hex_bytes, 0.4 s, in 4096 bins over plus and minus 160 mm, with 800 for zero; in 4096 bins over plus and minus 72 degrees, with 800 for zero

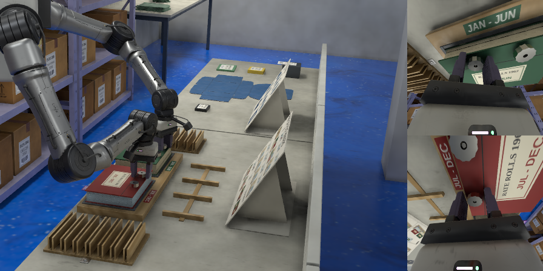R -156 777 1819, 0 100 0, -99 0 15, 36. L -103 777 2088, -1 100 0, -62 0 -78, 36. Base. Camera 862, 2 33 94, 100 -6 0

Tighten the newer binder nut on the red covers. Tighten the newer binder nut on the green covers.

8057FA8037FC8024F19CF8008008007FC8025009EA800800800
